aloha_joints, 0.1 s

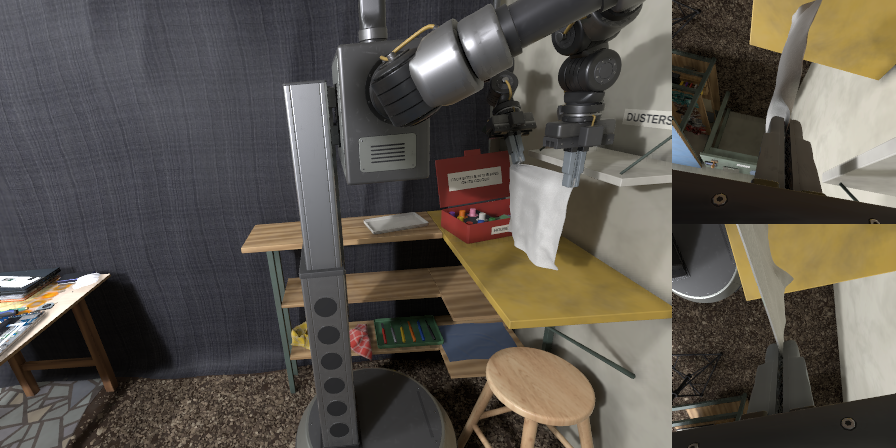R joints 119 30 -113 129 -68 14 97, 423 -203 335, 0 0 -100, 100 -1 0, 2. L joints 111 24 -113 125 -33 2 -78, 424 6 344, 0 -57 -82, 100 0 0, 2. Torso joints 838. Base. Camera -77 -888 548, 1 93 -36, 100 -4 -8
[1.944, 0.424, -1.974, 2.183, -0.578, 0.028, -1.369, 0.02, 2.069, 0.518, -1.978, 2.250, -1.190, 0.241, 1.699, 0.02, 0.838, 0.000, 0.000, 0.000]

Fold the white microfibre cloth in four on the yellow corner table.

[1.946, 0.432, -1.975, 2.190, -0.580, 0.027, -1.372, 0.01, 2.071, 0.513, -1.976, 2.251, -1.192, 0.243, 1.706, 0.00, 0.838, 0.002, 0.000, 0.002]
